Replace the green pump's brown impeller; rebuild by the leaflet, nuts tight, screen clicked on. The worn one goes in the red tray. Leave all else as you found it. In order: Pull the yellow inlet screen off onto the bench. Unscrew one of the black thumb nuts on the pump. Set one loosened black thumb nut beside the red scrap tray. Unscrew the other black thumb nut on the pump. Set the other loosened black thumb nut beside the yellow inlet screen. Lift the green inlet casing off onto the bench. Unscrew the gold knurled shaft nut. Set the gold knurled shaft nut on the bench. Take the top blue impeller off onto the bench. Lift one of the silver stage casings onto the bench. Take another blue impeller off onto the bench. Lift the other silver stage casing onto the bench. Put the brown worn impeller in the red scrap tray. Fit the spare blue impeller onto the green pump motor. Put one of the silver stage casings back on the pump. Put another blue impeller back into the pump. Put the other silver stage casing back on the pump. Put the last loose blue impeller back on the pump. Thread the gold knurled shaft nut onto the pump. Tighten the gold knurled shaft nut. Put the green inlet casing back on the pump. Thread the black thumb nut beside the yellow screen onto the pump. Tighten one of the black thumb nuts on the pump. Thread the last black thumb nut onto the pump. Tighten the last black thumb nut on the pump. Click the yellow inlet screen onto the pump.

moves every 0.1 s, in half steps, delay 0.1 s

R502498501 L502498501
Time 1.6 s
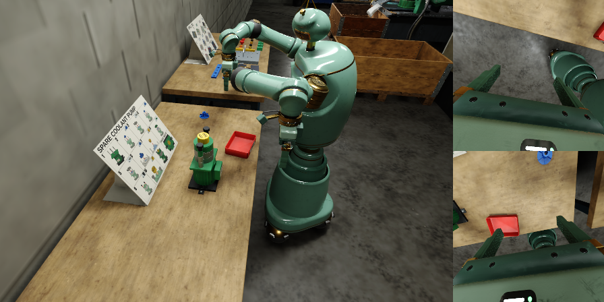C538 R504646568500600500516500599110e537595633 L546641426499600500518500598110e515602488

R502492501e505486498 L502494501
R503478499e513464495 L503480499e506482501
R504460500e521444492 L504462500e512466503
R505448498499500502500e524434489 L504452500501500503500e514458504
R502446501e523438488 L503448499e514456504
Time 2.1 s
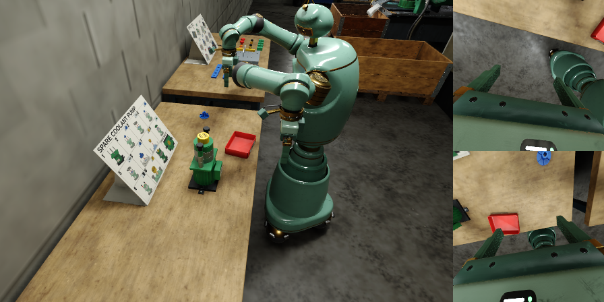C538 R504640568500600500516500599110e540588631 L546635426499600500517500598110e517597489

R499454502e517448490 L500454500500500500500e511460505
R499462502e515454491 L499460502e510466507
R500468500e513458490 L499466502e508472506
R500480500e508470492 L498478499e507484505
R498496499e502490496 Le504496502
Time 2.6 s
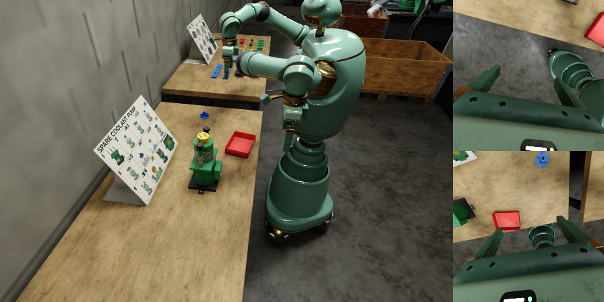C538 R504629568500600500516500599110e545573629 L546623426499600500517500598110e520587489

Re500500500 L500500500501500498500
hold
R502496501500500500500
hold
R502498501500516500500
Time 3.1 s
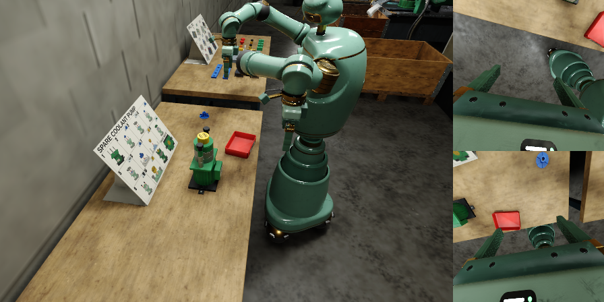C538 R504629568500600500516500599110e545572628 L546623426500600501518499598110e520587489

R500504500500544500500
R500506500500568500500
R502506501500582500500
R502506501500588500500
R502506501498590499500
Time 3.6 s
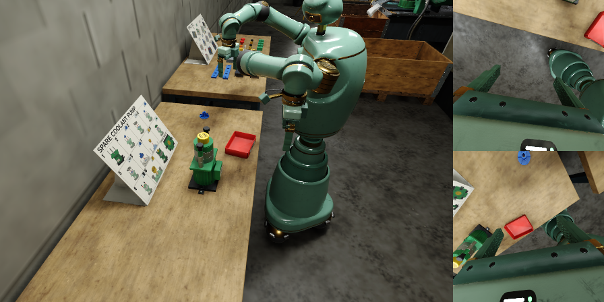C538 R504630568500600500565499576110e545573628 L546623426499600501517499598110e520587489

R502504501498590499500
R499502502500588500500
R500504500500588500500
R503504499500588500500
R502504501500586500500
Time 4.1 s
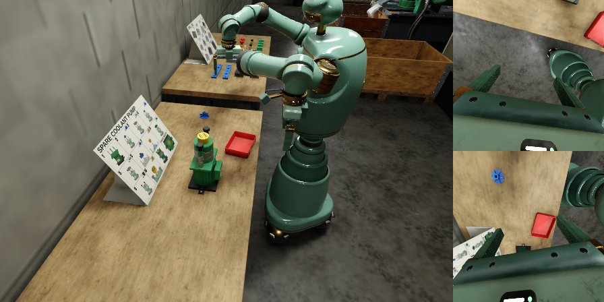C538 R504632568501600500600499501110e544574629 L546623426499600501517499598110e520587489

R502504501500586500500
R500504500500588500500
R500504500500588500500
R500504500500586500500
R502502501500586500500
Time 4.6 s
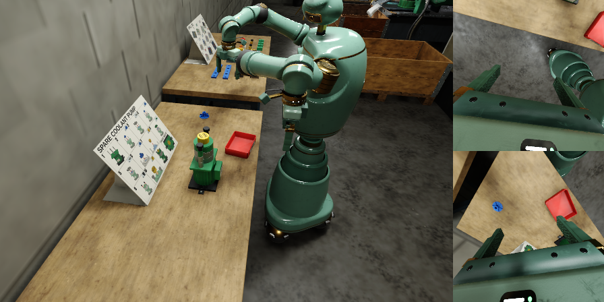C538 R504633568500600500568499427110e543576629 L546623426499600501517499598110e520587489

R502502501500586500500
R502504501500586500500
R500504500500586500500
R499504502500586500500
R502504501500586500500
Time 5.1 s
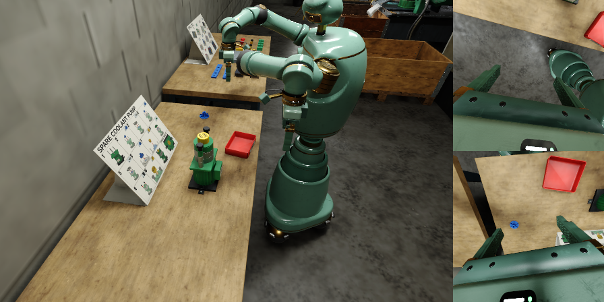C538 R504634569500600500492500400110e543577630 L546623426499600501517499598110e520587489

R502504501500584500500
R502504501500584500500
R502504501500586500500
R502504501500586500500
R500504500500584500500e496516505
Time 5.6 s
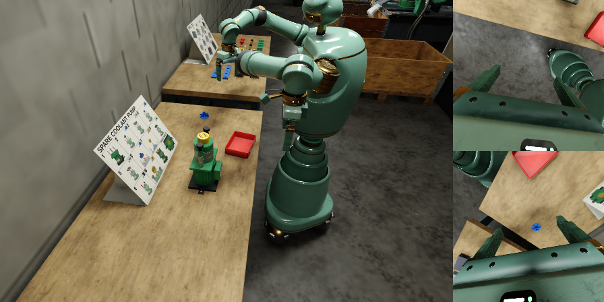C538 R504636569500600500422500437110e542579630 L546623426499600501517499598110e520587489

R500506500500584500500
R502506501500584500500
R502506501500576500500
R499504502500568500500
R500504500500548500500
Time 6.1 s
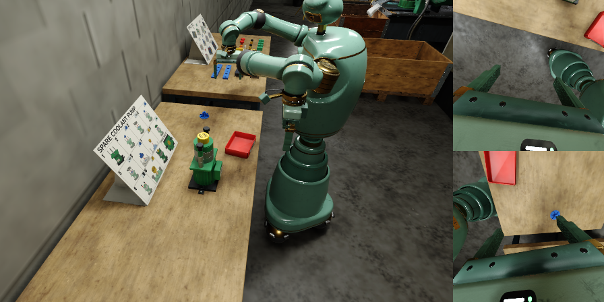C538 R504638569500600500400500508110e541583631 L546623426499600501517499598110e520587489

R502502501500522500500
hold
hold
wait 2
B500502500
B501507501
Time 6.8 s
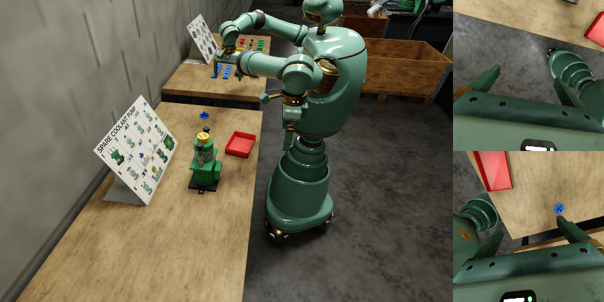C538 R504638569500600500403500524110e541583631 L546623426499600501518499598110e520587489

B502513501
R500500496 L499502497500500500500 B503520502
B504528502
B505534503
B505539504
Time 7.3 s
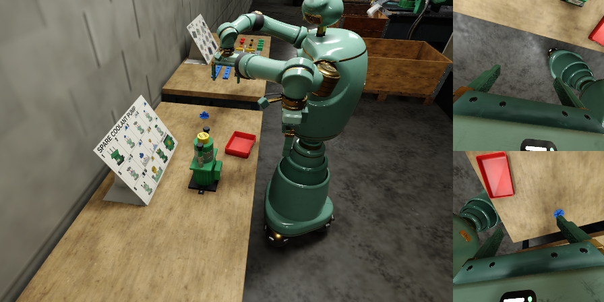C538 R501638560500600500403500523110e538584622 L544623417499600500517500599110e517587481

B506544504
B507549504
B507553504
B507555505
B507556505
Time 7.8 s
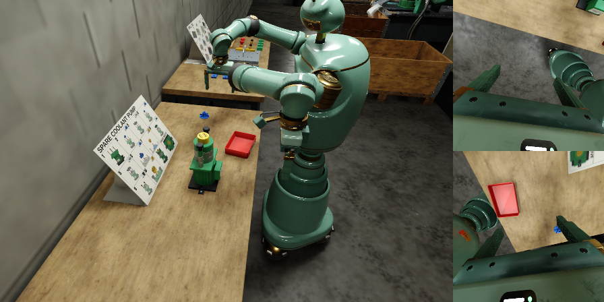C538 R493638534500600500402500522110e529584597 L539623392499600500516500599110e511587455

B508557505
B508557505
B507555505
B507553505
B507550504
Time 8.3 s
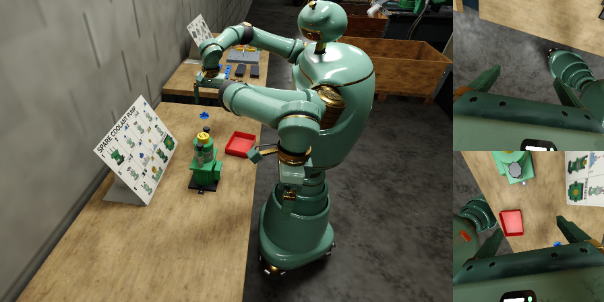C538 R485638501500600501402500520110e519583565 L533624360499600501514500599110e504587423

L502498501 B506546504
B505541504
B505535503
B504529502
B503523502
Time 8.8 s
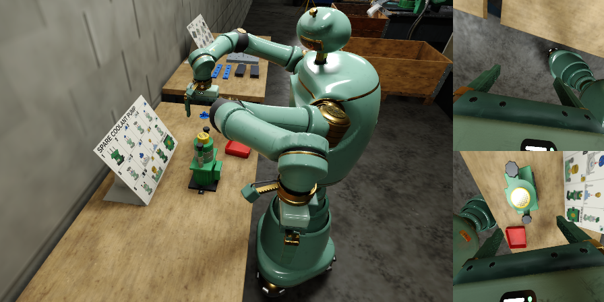C538 R478638476500600501402500519110e512583541 L529624335499600501512499599110e499587398

B502516502
B501508501
hold
hold
hold
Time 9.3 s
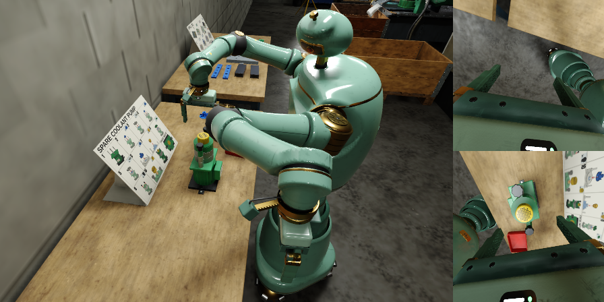C538 R477638469500600501402500518110e510583533 L528623328499600501512499599110e498587391

hold
hold
hold
hold
R504510495500500500460
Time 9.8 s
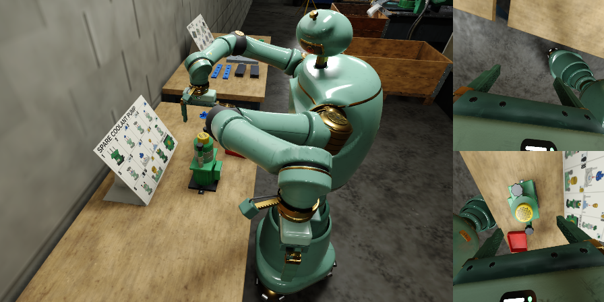C538 R477638469500600500402500518110e510583533 L528623328499600500512500599110e498587391

R507524490500498500460
R508546486500498500471
R510562487498498499500
R508558491
R503544497499498502500
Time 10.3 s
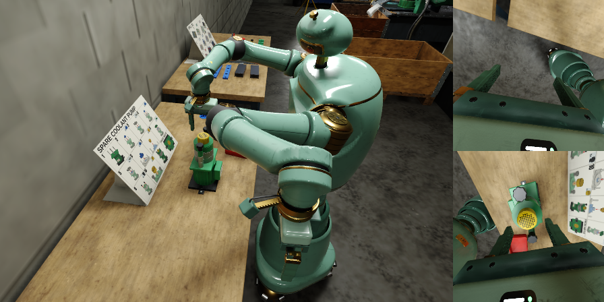C538 R478647466500600500401500517066e509589532 L528623328499600500512500599110e498587391

R500530500
R500520500500500500500
R502510501
hold
hold
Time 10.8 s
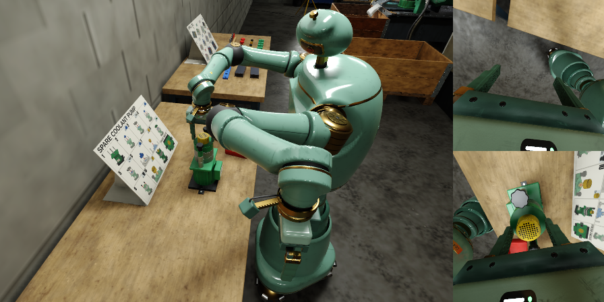C538 R479656466500600500401500516066e508594532 L527623328499600500512500599110e498587391

hold
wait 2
R499500497
R499500497500500500460
R501500498500500500460
R500498500500500500460
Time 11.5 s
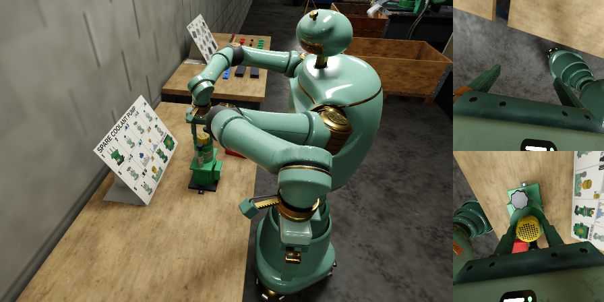C538 R478656465500600500401500516045e508594532 L528623328499600500512500599110e498587391

R500498500500500500490
R500496500500500500490
R500488500500500500490
R500476500
R500464500
R502454501
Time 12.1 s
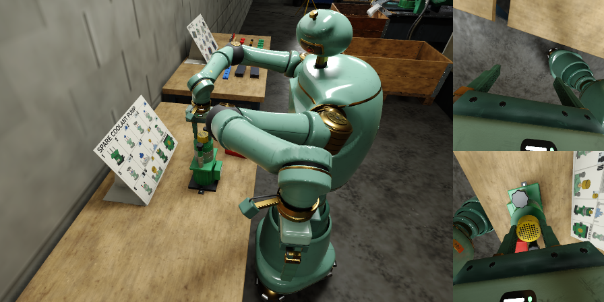C538 R478653465500600500401500516045e508593532 L528623328499600500512500599110e498587391

R501442507
R498438521
R492456549
R487478577
R480496602
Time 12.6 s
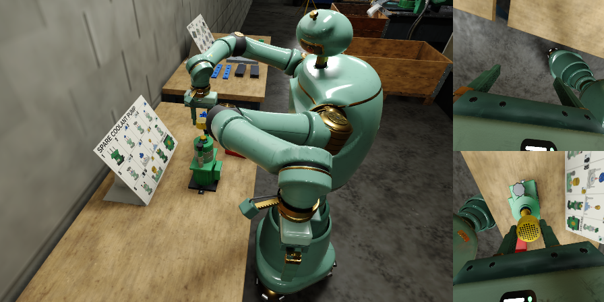C538 R477640471500600500401500516045e510584536 L528623328499600501512500599110e498587391

R477508614
R480530602
R485558581
R490590554
R491616535
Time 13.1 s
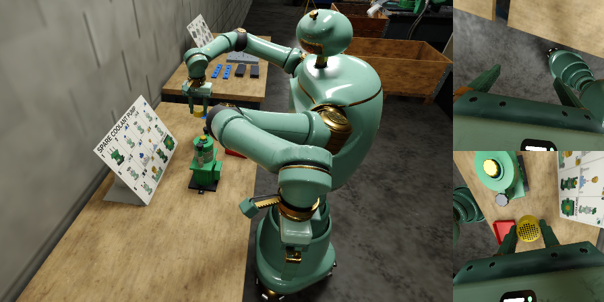C538 R472646497500600500401500516045e514588556 L528623329499600500512500599110e498587391

R495626526
R496626524
R496626524
R497626523
R497620518
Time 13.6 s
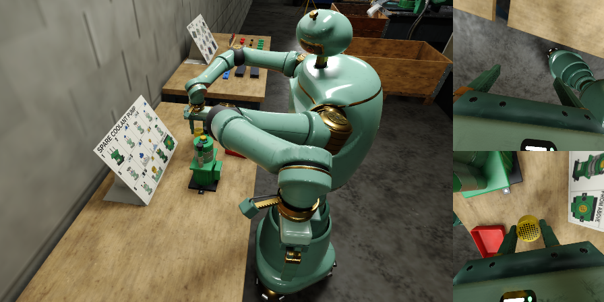C538 R470679505501600500401501516045e514607561 L528623329499600500512500599110e498587391

R497612512
R498588506
R500560500
R501538498
R500524500
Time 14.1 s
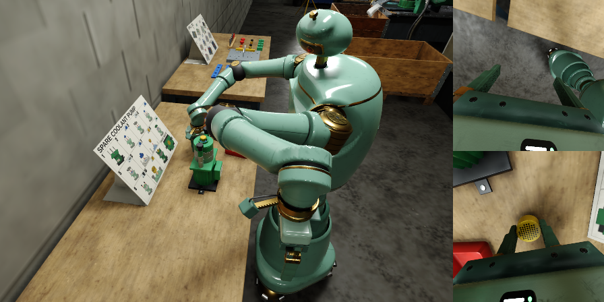C538 R470706508501600500401501516045e515623558 L527623329499600500512500599110e498587391

R500512500
hold
hold
hold
R502500501
R502500501500500500521
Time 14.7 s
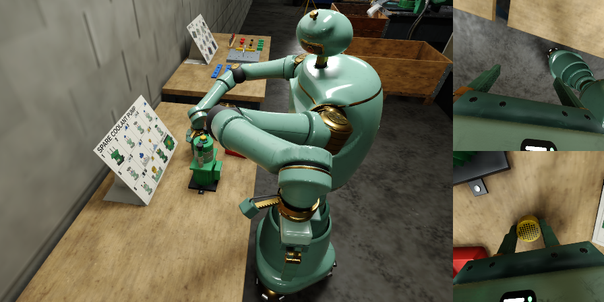C538 R470709508500600500401500516045e515625557 L528623329499600500512500599110e498587391

R500498500
hold
R500498500
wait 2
R502486501
R502470501
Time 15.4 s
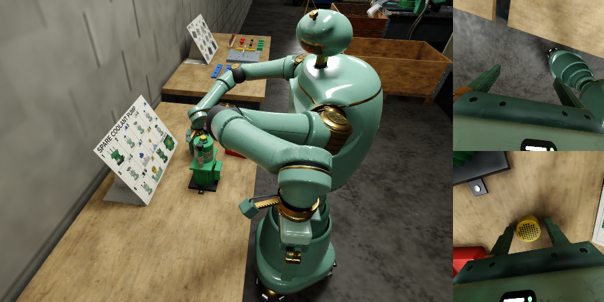C538 R470709508500600500401500516066e515625557 L528623329499600500512500599110e498587391

R501450498
R502430496500500500476
R505404489500504500500
R507384483500512500500
R509374478500526500500
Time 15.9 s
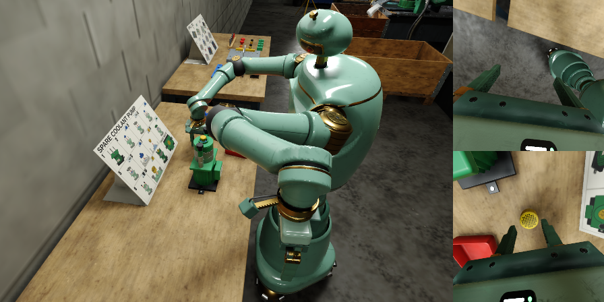C538 R470696507500600500401500517051e514616561 L527623329499600500512500599110e498587391

R510372476501542498500
R510372476501554498500
R511374474501558498500e498430484
R517390466499556497500e497438477
R520412454498552499500
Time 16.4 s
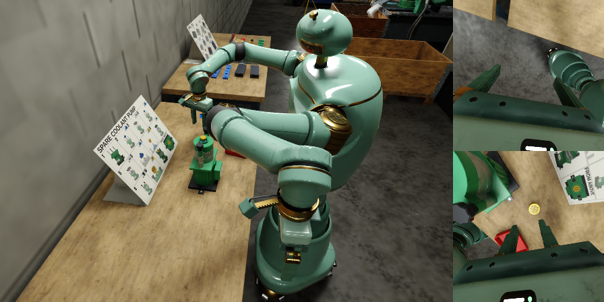C538 R472659501499600500416499554042e514597560 L527623329499600500512500599110e498587391

R524448445500544500500
R526476435501534498500e478544456
R526492435501530498500e472600449
R522504444500526500500e480604446
R519516456500522500500e490584452
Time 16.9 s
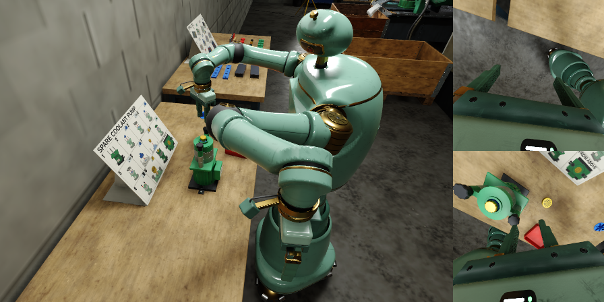C538 R478645486500600500443500582042e510601550 L528623328499600500512500599110e498587391

R513532475500518500500e497568471
R506542492500514500500e504558486
R501534498500508500500e505542493
R500522500500504500500e503526497
hold
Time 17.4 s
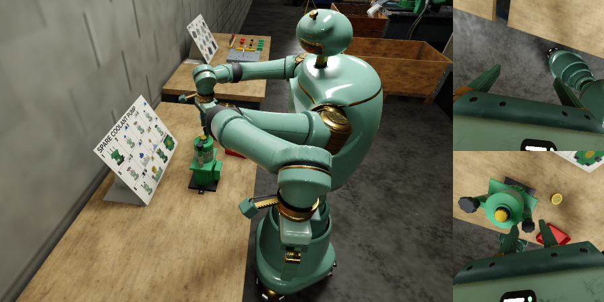C538 R481653480500600500456500590042e509619543 L527623329499600500512500599110e498587391

R500502500
hold
R502500501
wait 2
R500498500
R500498500500500500460
R500498500500500500460
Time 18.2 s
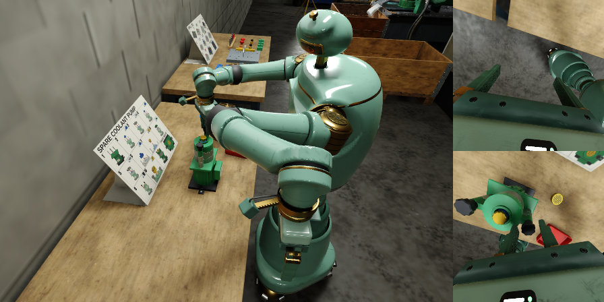C538 R481654479500600500457500590042e509620543 L528623328499600500512500599110e498587391

R502498501500500500467
hold
R502498501500496500500
R502498501500478500500
R502498501500452500500
R500498500500420500500
